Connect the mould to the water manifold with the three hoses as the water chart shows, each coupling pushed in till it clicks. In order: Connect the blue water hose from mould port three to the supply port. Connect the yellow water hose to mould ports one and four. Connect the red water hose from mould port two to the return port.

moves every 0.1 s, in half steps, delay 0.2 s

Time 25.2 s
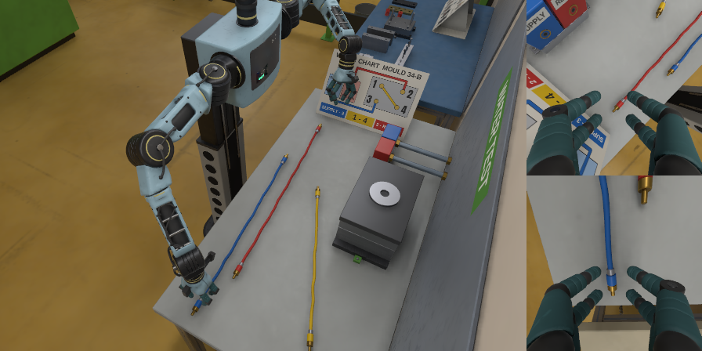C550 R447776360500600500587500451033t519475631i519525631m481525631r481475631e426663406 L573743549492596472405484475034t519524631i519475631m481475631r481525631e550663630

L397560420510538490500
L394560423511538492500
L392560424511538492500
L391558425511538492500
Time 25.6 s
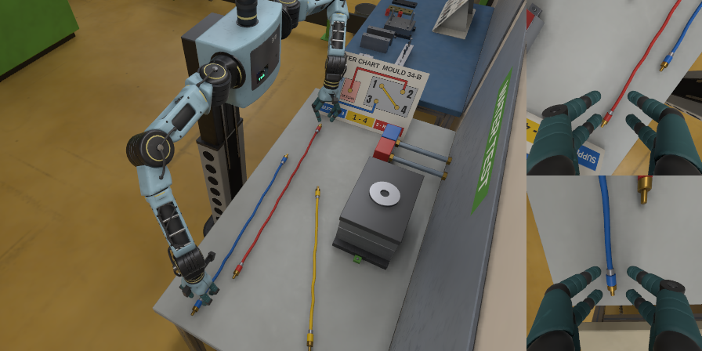C550 R447776360500600500587500451033t519475631i519525631m481525631r481475631e426663406 L556755534492598482400492498035t519525631i519475631m481475631r481525631e574667607

L389556426511538492500
L390556428510538490500
L389556431510538490500
L394552432510536490500e468574337
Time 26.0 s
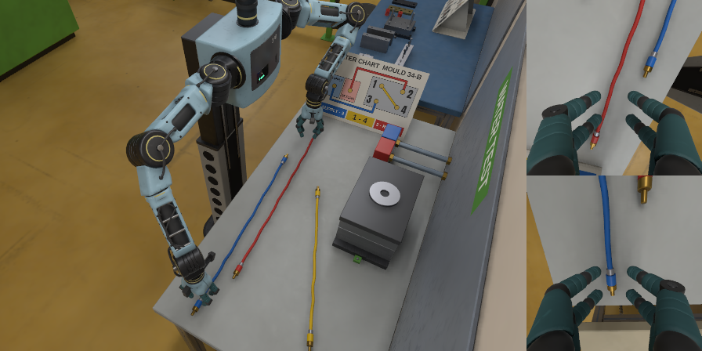C550 R447776360500600500587500451033t519475631i519525631m481525631r481475631e426663406 L538765521494599491402496519035t519525631i519475631m481475631r481525631e582680579

L403546439510532492500e455562356
L424536453508526493500
L446524468504518495500
L471512484
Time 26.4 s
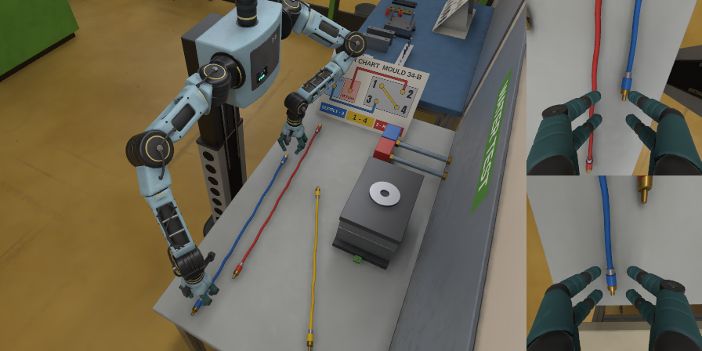C550 R447776360500600500587500451033t519475631i519525631m481525631r481475631e426663406 L522774510499600499407499538035t519525631i519475631m481475631r481525631e576691554

hold
hold
hold
hold
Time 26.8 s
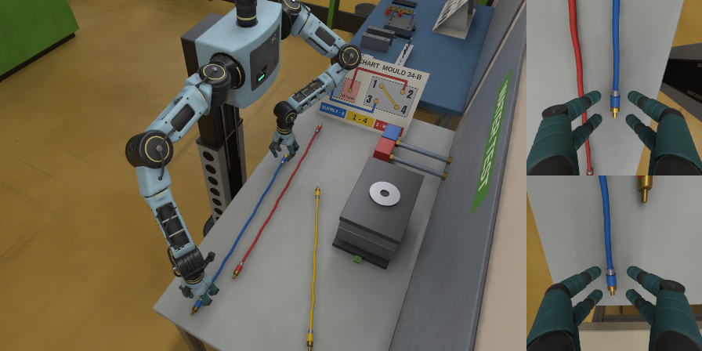C550 R447776360500600500587500451033t519475631i519525631m481525631r481475631e426663406 L516776507500600500410500543035t519525631i519475631m481475631r481525631e573693550

hold
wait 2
L500500504
hold
L500500504500502500500
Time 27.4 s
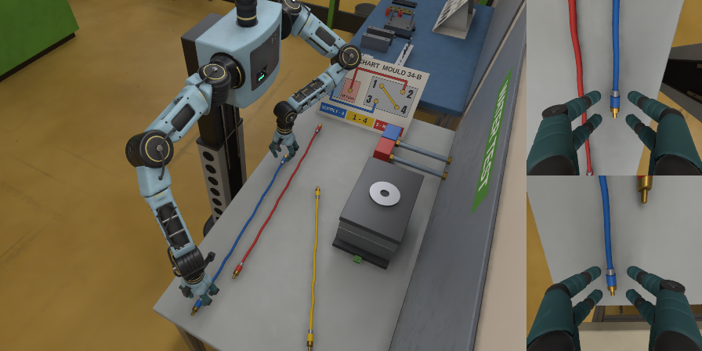C550 R447776360500600500587500451033t519475631i519525631m481525631r481475631e426663406 L517776507500600500410500543035t519525631i519475631m481475631r481525631e574693550

hold
hold
hold
R496504505500498500500 L497508499
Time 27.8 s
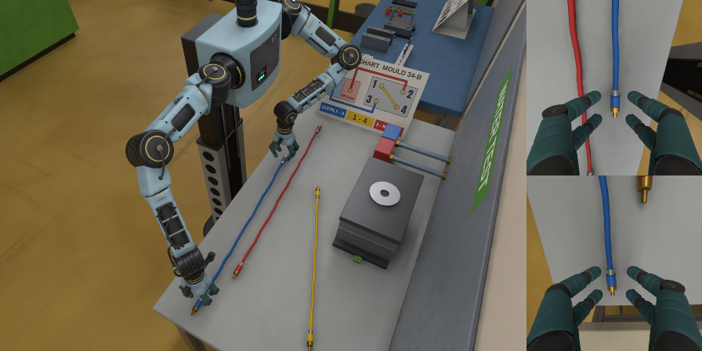C550 R447776360500600500587500451033t519475631i519525631m481525631r481475631e426663406 L517776507500600500410500544035t519525631i519475631m481475631r481525631e574693550

R493514504500496500500 L495516498
R489528504500492500500 L492530498500502500500
R489538504500490500500 L491540496
R489542504 L493546495
R492542502 L496544497
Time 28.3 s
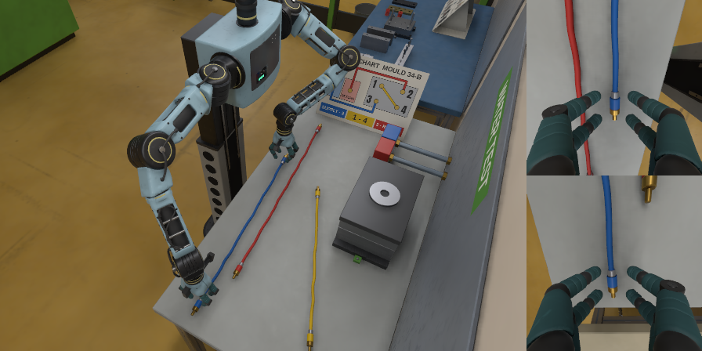C550 R446778360500600500588500452033t519475631i519525631m481525631r481475631e428664405 L516778507500600500410500544035t519525631i519475631m481475631r481525631e573694549

R495536503498498501500e534524491 L496538502
R497528504e522522495 L499528503
R498516505 L499518503
L499508503
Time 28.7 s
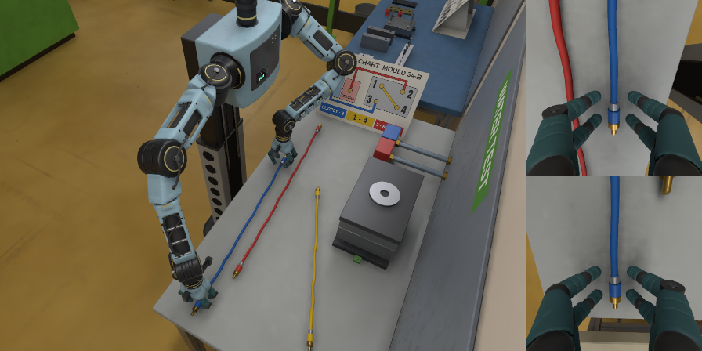C550 R445785360500600501590500455033t519475631i519525631m481525631r481475631e435667403 L515785506500600501410500544035t519525631i519475631m481475631r481525631e570698548

hold
R501498502
hold
R501498502
